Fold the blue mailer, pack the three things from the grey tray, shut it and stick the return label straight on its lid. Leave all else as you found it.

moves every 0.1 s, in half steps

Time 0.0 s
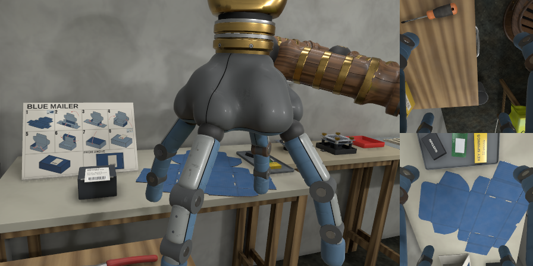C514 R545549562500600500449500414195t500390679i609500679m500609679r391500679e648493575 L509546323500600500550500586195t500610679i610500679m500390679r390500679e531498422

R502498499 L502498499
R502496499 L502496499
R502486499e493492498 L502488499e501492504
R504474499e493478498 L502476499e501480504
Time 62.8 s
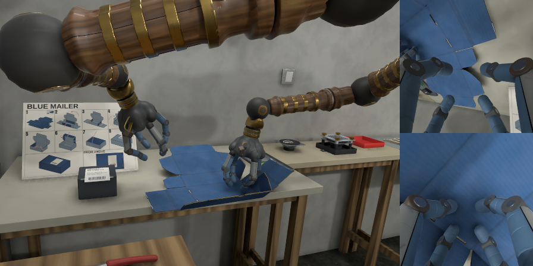C514 R539612498483598493462500592050t500465679i534500679m500535679r468500678e652524519 L462577482536586536436551442070t500545679i545500679m500455679r456500679e444504353

Rr472501507 Lt500480502i496498505m500504505r500499505
Rr472501507 Lt500455496i491496509m499509509r502498509
Rr472501507 Lt500438483i492496509m499509509r512497508
Rr472500507 Lt500450481i491497505m499510504r513497505
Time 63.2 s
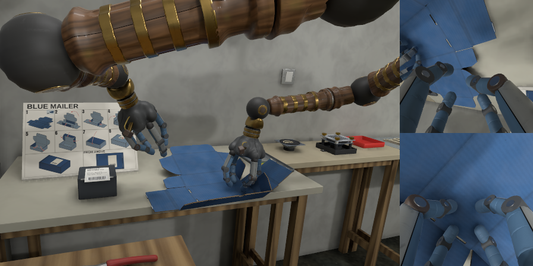C514 R539612498483598493462500592050t500465679i534500679m500535679r466500678e652524519 L462577482536586536436551442022t500501676i540497688m499459688r456498688e444504353

Li493498501
Rr473500507 Li494499500m500506500r507499500
Lt500499499i495500499m500505499r505500499
Lt500509507i486502488m500509491r514501489
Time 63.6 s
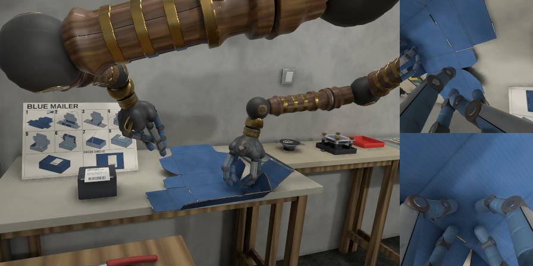C514 R539612498483598493462500592050t500465679i534500679m500535679r465500679e652524519 L462577482536586536436551442000t500475663i533495690m499466690r468496689e444504353

Lt500512509i494504470m501508471r506503471
Rr474500507 Lt500521513i500504452m501501451r495503452
Lt500519511i513503457m501495452r487502459
Li514501475m501501466r488501477
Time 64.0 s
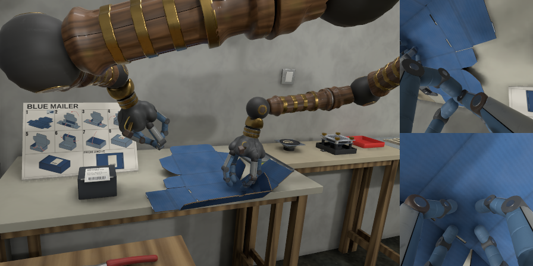C514 R539612498483598493462500592050t500465679i534500679m500535679r464500679e652524519 L462577482536586536436551442000t500490673i525499642m500470647r474499643e444504353

Lt500511505i509501491m500496486r493501493
Rr474500508 Lt500504502i504500497m500496496r496500496
Li502500498m500498496r498500496
Lm500499498
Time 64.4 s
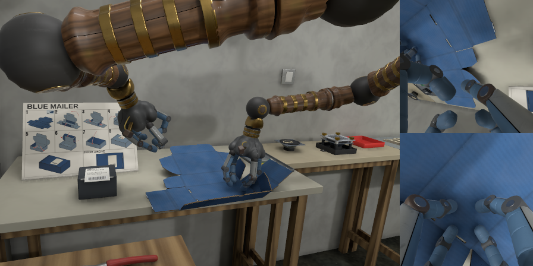C514 R539611498483598493462500592050t500465679i534500679m500535679r465500679e652523519 L462577482536586536436551442015t500501679i534500632m500466632r466500633e444504353

Rr475500507 Lr499500498
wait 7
Rr476500507
hold
hold
hold
hold
hold
hold
Rr476500506
hold
hold
hold
Rr477500507
hold
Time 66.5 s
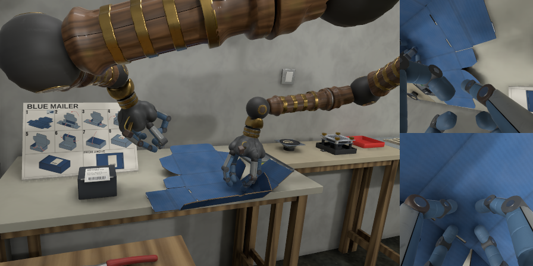C514 R539611498483598494462500592050t500465679i534500679m500535679r465500679e652523519 L462577482536586536436551442015t500500679i534500632m500466632r466500632e444504353

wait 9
Rr478501506
hold
hold
L500526534503498497500e505520532
L494556570508498493500e515546563
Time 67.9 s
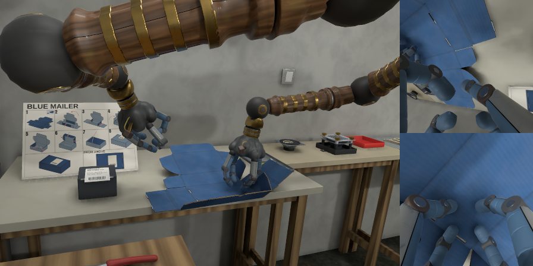C514 R539611498483598494462500592050t500465679i534500679m500535679r465501679e652524519 L462579485536585537437552442015t500500679i534500632m500466632r466500632e444505356

L493570586510498492500e522560577
L493568584510496492500e527558573
Rr478500507 L494566581512496493500e530556574
L493566579512496493500e535554577
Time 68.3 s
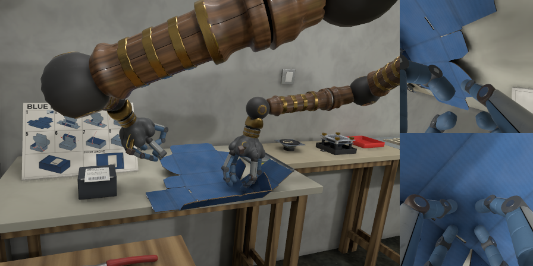C514 R539612498484598493462500592050t500465679i534500679m500535679r465500679e652523519 L460594504542580543441560446015t500500679i534500632m500466632r466500632e450518372

L496564576511496494500
L498560571508496497500
L510552560506496500500
L522540549
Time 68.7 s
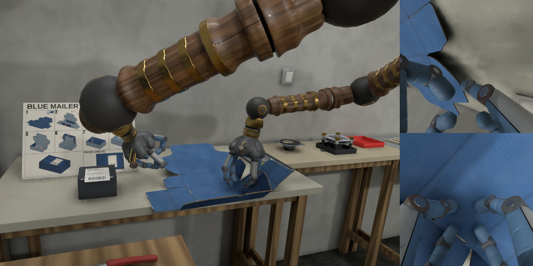C514 R539612498484598494462500592050t500465679i534500679m500535679r465500679e652523519 L460607519545575548445566448015t500500679i534500632m500466632r466500632e458527388

Rr478501507 L534520539503500501500
L543498529502504499500e512498534
L531466510506516498500e501486521
L513444489508526497500
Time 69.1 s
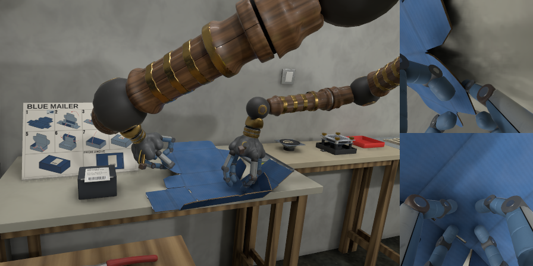C514 R539612498483598494462500592050t500465679i534500679m500535679r465500679e652523519 L467607525548574547443567453015t500501679i534500632m500466632r466500632e460527394

L500460483506520498500t500499500
L488488485502506499500
L476508481500496500500
L469514473501494502500
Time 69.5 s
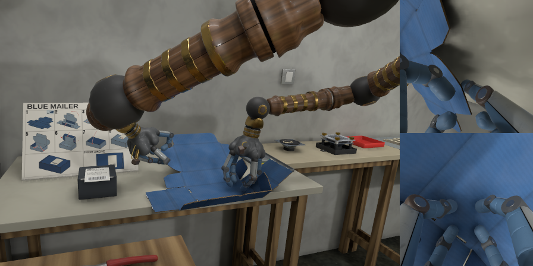C514 R539612498483598493462500592050t500465679i534500679m500535679r465500679e652523519 L464603521552573546440569459015t500500679i534500632m500466632r466500632e459526392

L478514451501500504500e492510462
L493512428504508505500e488512438
L503508416507512506500e489516425
L508506418506514504500e495516429
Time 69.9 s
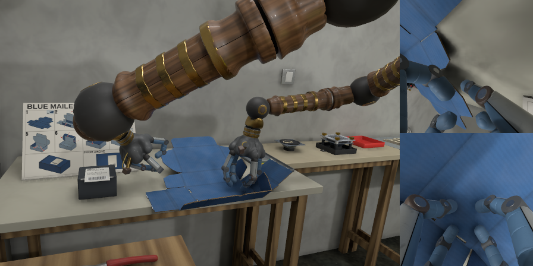C514 R539611498483598494462500592050t500465679i534500679m500535679r465500679e652523519 L461605507551573546436568463015t500500679i534500632m500466632r466500632e456529378

Rr479500507 L507502450e499508462
Rr479500507 L505502483500504500500
hold
hold
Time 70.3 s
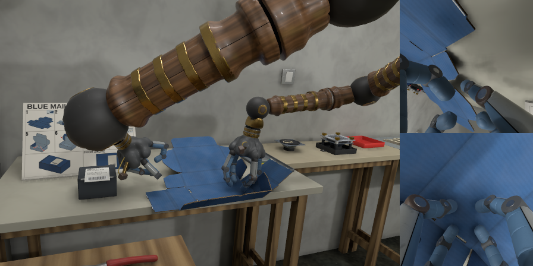C514 R539611498483598493462500592050t500465679i534500679m500535679r465500679e652524519 L462606501552573545434568467014t500500679i534500632m500466632r466500632e456530372

L521524509
L538546516
L552538513
L551510505e507510495
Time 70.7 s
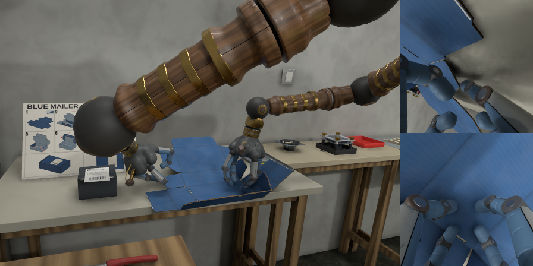C514 R539611498484598494462500592050t500465679i534500679m500535679r465500679e652523519 L469613503552573545434568467014t500500679i534500632m500466632r466500632e459535374

L539476484504496500500e494500466
L524452468504494499500e488492445
L524446468495486498500e485482452
Rr478501506 L534454481487478499500e481472471
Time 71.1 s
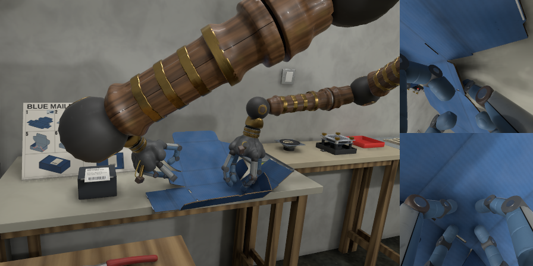C514 R539611498484598494462500592050t500465679i534500679m500535679r465500679e652523519 L475606498549572548437568463016t500501679i534500632m500466632r466500632e457533363

L537464497484472502500t500499499e477462489
L541472506483470506500
Rr479500506 L547480511484470508500
L552488513483470506500t500498498
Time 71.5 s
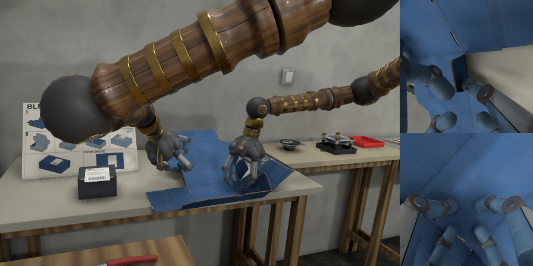C514 R539611498484598493462500592050t500465679i534500679m500535679r465500679e652523519 L483600498535580548445559441016t500501679i534500632m500466632r466500632e452524362

L558504517487474505500t500498499
L564520523489482506500t500497499
L560534525493490505500t500497499
L549544522496494501500t500499499e518524542
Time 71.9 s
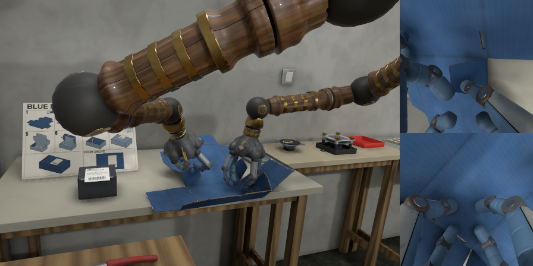C514 R539612498484598494462500592050t500465679i534500679m500535679r465500679e652523519 L495604503525585546452552429013t500498678i534500632m500466632r466500632e453525371

L532546518
L517534511t500501501
L497496497t500501501
L480456482t500502501
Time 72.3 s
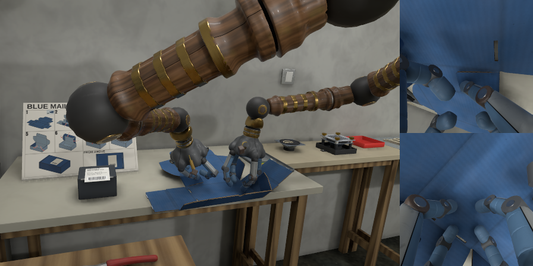C514 R539612498484598494462500592050t500465679i534500679m500535679r465500679e652524519 L499610505525586545453552428013t500498678i534500632m500466632r466500632e455528374

L464440477502504499500t500502501
L458438479504506499500e476460470
L462430484503506497500
L475424484
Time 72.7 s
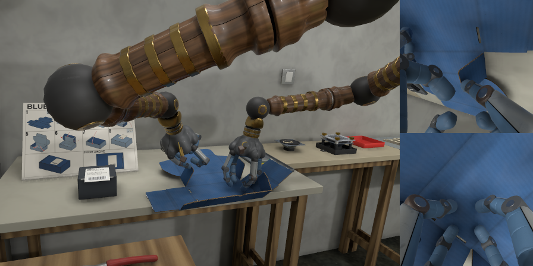C514 R539612498483598494462500592050t500465679i534500679m500535679r465500679e652523519 L490595501527584547451554431015t500500679i534500632m500466632r466500632e450520367

L488440462
L497464435495498498500e488474449
L506490412490494497500e492482439
L513508402486492497500e497492435
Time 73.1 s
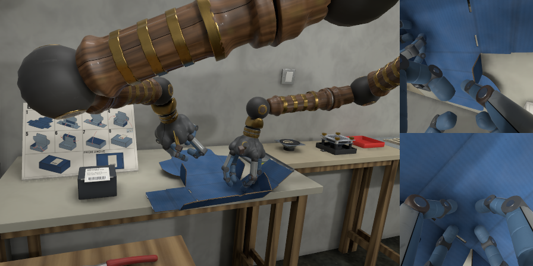C514 R539612498483598494462500592050t500465679i534500679m500535679r465500679e652523519 L489587488527585544453552428015t500500679i534500632m500466632r466500632e447514355

L518518398484492497500e503498433
L518520399484492497500e505496434
L516520400486492497500e507492433
L516520398486492497500
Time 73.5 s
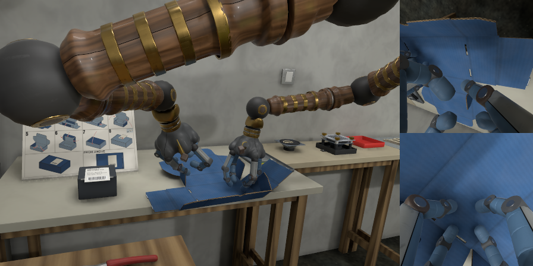C514 R539612498483598493462500592050t500465679i534500679m500535679r465500679e652523519 L492591465526589537460545421015t500500679i534500632m500466632r466500632e448513339

L515518396484492497500
L517522402485492499500
L517538425487494499500
L515556454491496499500
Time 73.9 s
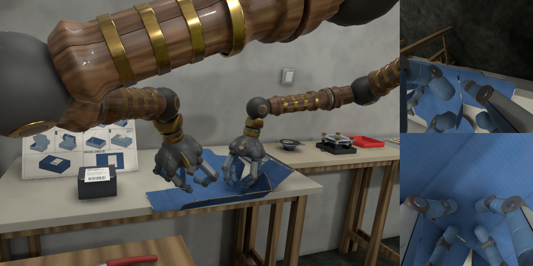C514 R539611498483598494462500592050t500465679i534500679m500535679r465500679e652523519 L495597445525592531465538414015t500500679i534500632m500466632r466500632e452513324

L512566487494498500500
L507562512
L496530529496500500500
L487494541492502496500e477490560
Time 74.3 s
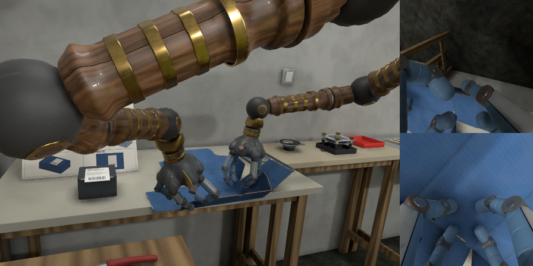C514 R539612498483598493462500592050t500465679i534500679m500535679r465500679e652523519 L496608445526593528466535413015t500500679i534500632m500466632r466500632e453519328

L492468552488502496500e470478579
L504458558485504495500e470476592
L525460557490512495500e478480591
L544470550496520495500t500498499e488490583
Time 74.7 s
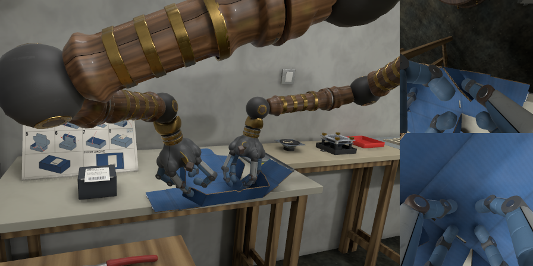C514 R539612498484598494462500592050t500465679i534500679m500535679r465500679e652523519 L496601457530594518463529412017t500502680i534500632m500466632r466500632e448514346

L557486539500528496500t500497499
L559500527505534496500t500497498
L555510516507536495500
L545518507507536495500t500499499
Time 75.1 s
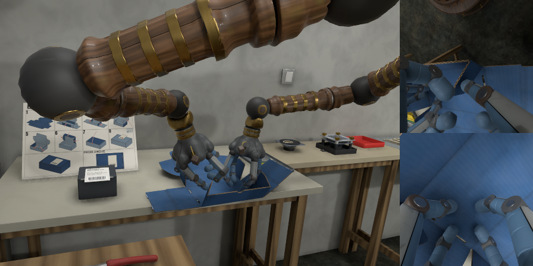C514 R539612498484598494462500592050t500465679i534500679m500535679r465500679e652523519 L508600463537592511444532424014t500499678i534500632m500466632r466500632e448515359

L540526500507534495500t500499499
L537530497508534497500
L530528495508528499500t500500501
L521520494506518500500t500500501e502506512
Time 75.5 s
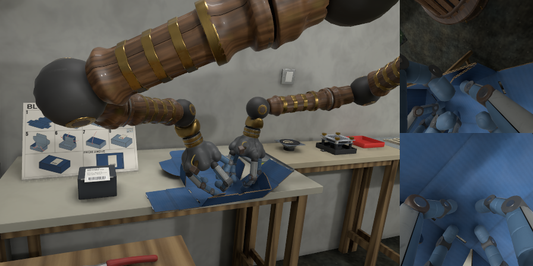C514 R539612498484598494462500592050t500465679i534500679m500535679r465500679e652523519 L516606463541591507428537442013t500498678i534500632m500466632r466500632e449519364

L499496498500496500500t500501501
L477474506494476500500
L466466506492464503500t500505502
L464466501492464503500t500501500
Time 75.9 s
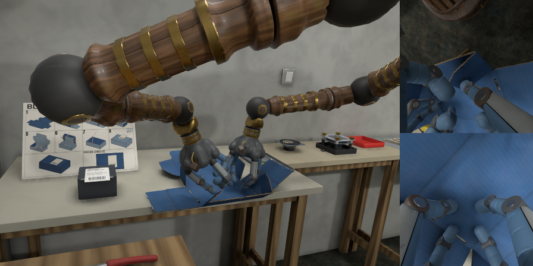C514 R539612498483598494462500592050t500465679i534500679m500535679r465500679e652524519 L512603463540591510436535432014t500499679i534500632m500466632r466500632e448517361

L466454495492468503500t500502500
L470438494495474504500t500499500
L475426494497478503500e485456482
L479426495496484501500
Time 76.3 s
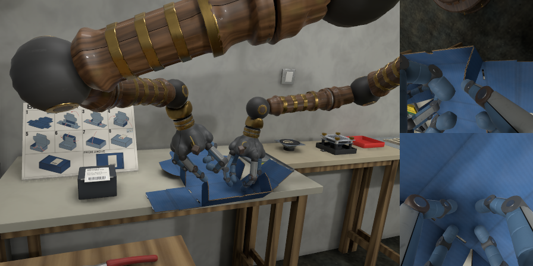C514 R539611498484598494462500592050t500465679i534500679m500535679r465500679e652523519 L505590462535593514451531418015t500500679i534500632m500466632r466500632e445510355

Rr480500506 L489452498498492501500
hold
L503498501500500500500t500501500
hold
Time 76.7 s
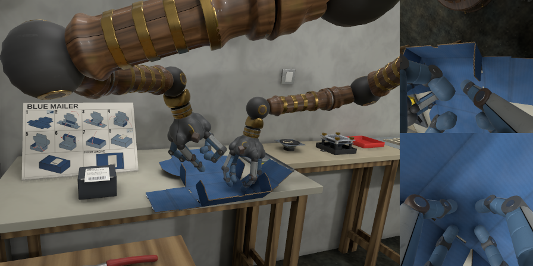C514 R539612498483598494462500592050t500465679i534500679m500535679r465500679e652523519 L503584462534593515454530416015t500500679i534500632m500466632r466500632e444506354

hold
L504500499
L501502497500498500500
L491510486501484504500t500499500
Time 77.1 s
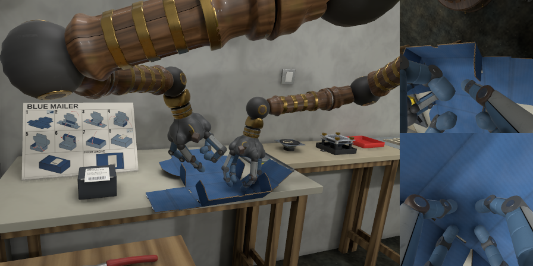C514 R539612498483598494462500592050t500465679i534500679m500535679r465500679e652523519 L503584462534593515455530416016t500501679i534500632m500466632r466500632e445506354

Rr480501506 L480518473505470507500
L476520469505464507500
L476522469505464507500
L474522471505464507500t500501500
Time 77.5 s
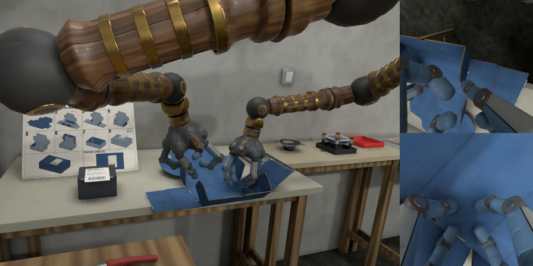C514 R539612498483598494462500592050t500465679i534500679m500535679r465500679e652524519 L497589456524594525476531408015t500500679i534500632m500466632r466500632e447510340

L476524470505464507500
L476524470505464509500t500500499e522526445
L476522469505464509500
L476522469505464507500
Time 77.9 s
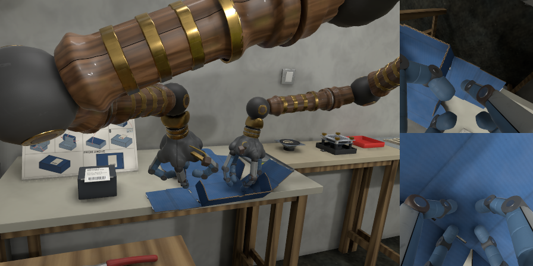C514 R539612498483598493462500592050t500465679i534500679m500535679r465500679e652524519 L491594450511593534500534406015t500500678i534500632m500466632r466500632e453517327

L474522471503464508500
L476524470503464508500t500500501
Rr480500507 L476524470505464509500
L478528474507464508500
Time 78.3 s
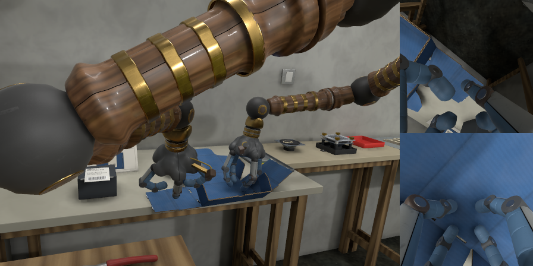C514 R539612498483598493462500592050t500465679i534500679m500535679r465500679e652524519 L484600443496592538524538411015t500500679i534500632m500466632r466500632e461526316

L480534480508464505500
L484546491513466501500e554550467
L488558502519468499500e540532475
L492566507523472500500e538530477
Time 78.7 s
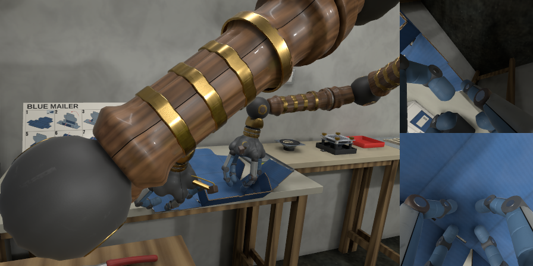C514 R539611498483598494462500592050t500465679i534500679m500535679r465500679e652523519 L479610441484588545546547424015t500500679i534500632m500466632r466500632e472535308

L493564511523474500500e557550477
L489544523519482499500e551552494
L487520539513492501500e529540515
L486500542510498503500
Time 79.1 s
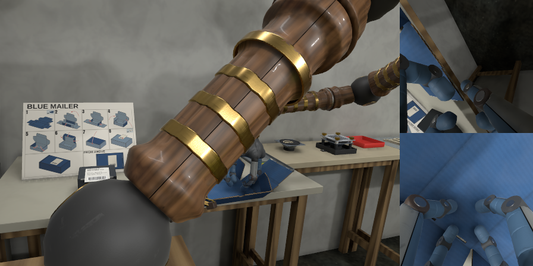C514 R539611498483598494462500592050t500465679i534500679m500535679r465500679e652523519 L476619447478581554555556439015t500500679i534500632m500466632r466500632e482545307

L490484536
Rr480500506 L496460523502506495500
L505440513500514489500
L510434511499522485500t500499499
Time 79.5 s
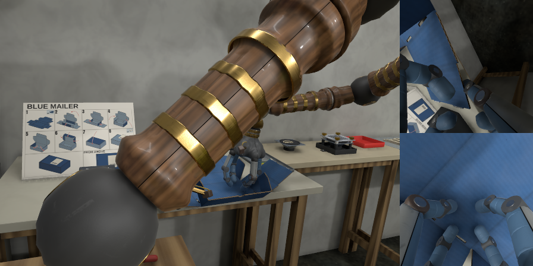C514 R539611498484598494462500592050t500465679i534500679m500535679r465500679e652523519 L475612453483580557554556437016t500501680i534500632m500466632r466500632e476541310

L515436518498530482500t500499499
L518442521498532477500t500500499
L524444523498530477500t500499498
L531444525500526477500t500498498
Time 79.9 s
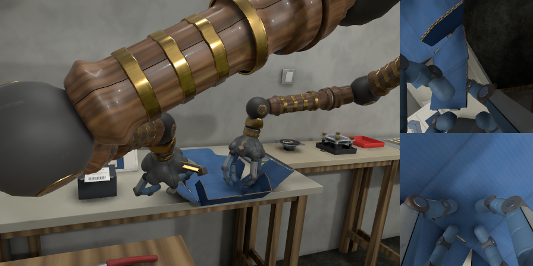C514 R539611498484598494462500592050t500465679i534500679m500535679r465500679e652523519 L480600457508582556547547425017t500502679i534500632m500466632r466500632e459521316

L540444528502524476500
L550450531500516477500t500498499
L559460532499510479500t500498499e476480545
L564472530498508484500t500498499e484498544
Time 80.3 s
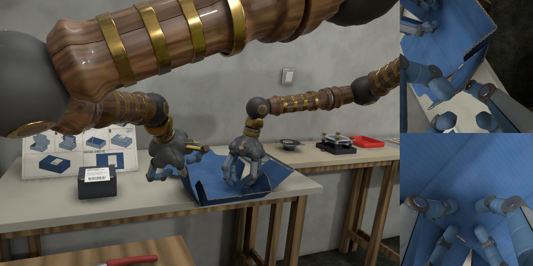C514 R539611498484598494462500592050t500465679i534500679m500535679r465500679e652523519 L490590463528579554545539420015t500500678i534500632m500466632r466500632e451512325

L557482522498506488500t500498499e489502538
L516496492495502498500t500498499
L471510462494498507500t500498499
L454520440493498511500
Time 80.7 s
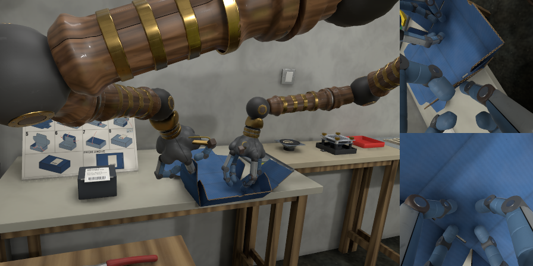C514 R539612498484598494462500592050t500465679i534500679m500535679r465500679e652523519 L494589462530581551544535418012t500497676i534500632m500466632r466500632e450510326

L460522432491500510500t500500501
L468504437486500509500
Rr480500506 L474478446482500509500t500503503
L480442463477502506500e472414517
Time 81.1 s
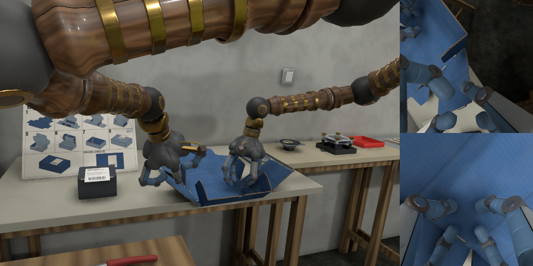C514 R539612498484598494462500592050t500465679i534500679m500535679r465500679e652524519 L485590448524587543542531415013t500498678i534500632m500466632r466500632e450502318

R503514497 L486418484478504504500t500502501e466404536
R492504490 L496418518487508499500
R478496480e476500498 L505434547497512491500
R462498471499496503500r484499505e459498498 L512462572512514485500
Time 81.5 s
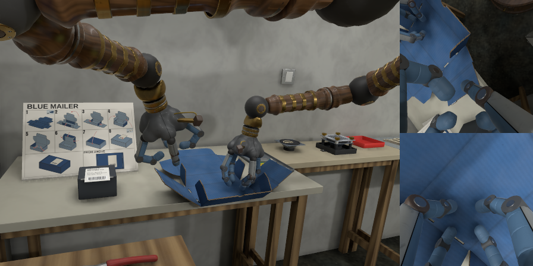C514 R537610497484598493461500592050t500465679i534500679m500535679r455502682e649523519 L484574450527590533538521410015t500500679i534500632m500466632r466500632e445487326

R455504465501488502500r491498503 L520486589523516481500
R471510472503476503500r502497501 L522498594527516480500
R493512486504468505500r510497499 L520500595528516479500
R505510496502466506500r513499498 L525500595528516479500e516594556
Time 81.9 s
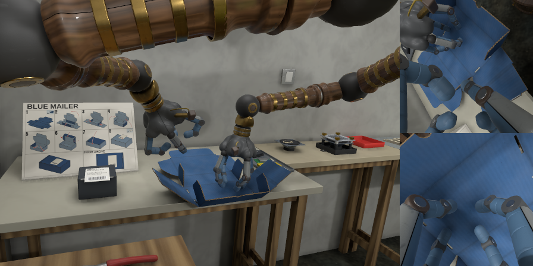C514 R531610492486599495447497585050t500465679i534500679m500535679r449498684e640520519 L488572470545578543531532410015t500500679i534500632m500466632r466500632e445503336

R508508497502464506500r513501497 L525500597529516481500e520590565
R508506497504464505500r512502497 L525502597529516481500e526590569
R508504497505464502500r509503497 L523502596528514479500e532592576
R506500498504464500500r507502498 L522500594528514479500e539588582
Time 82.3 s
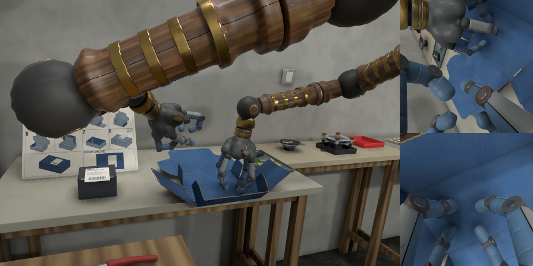C514 R532611492487599494426494567050t500465679i534500679m500535679r463499680e640517521 L493571492562560551526546415015t500500679i534500632m500466632r466500632e450522351

R508500497504466500500r503501499 L521500586527514481500e539574584
R508500499506466500500r500500499 L518502553517508489500
R508500499506466500500r499500500 L511500517
R506508498504474500500e488490502
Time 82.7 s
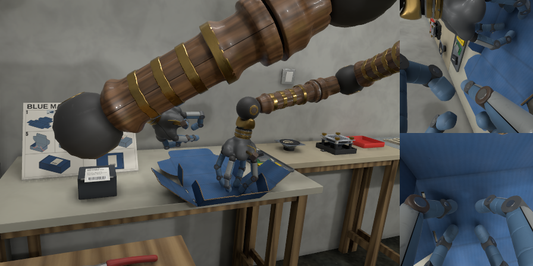C514 R533612492488599495411492545050t500465679i534500679m500535679r466500679e638514522 L496571504571547552524554419015t500500679i534500632m500466632r466500632e456531363

R506518498502484499500
hold
R503514501 L501502502
Rt500497501
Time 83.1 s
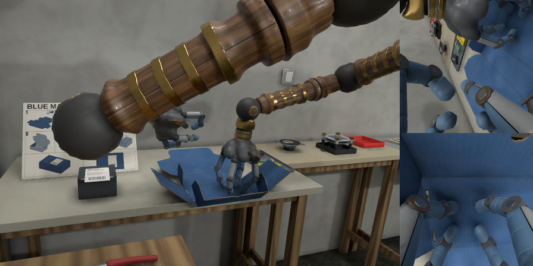C514 R533612492490599496408492539047t500467678i534500679m500535679r466501678e637512522 L496571504571547553524554420015t500500679i534500632m500466632r466500632e456532362

Rt500497502
Rt500496502r498499502 Lt500501500i500500501m500500501r500500501
Lt500516506i504500513m500496513r496500513
Rr497499502 Lt500552513i524500537m500476537r476500537
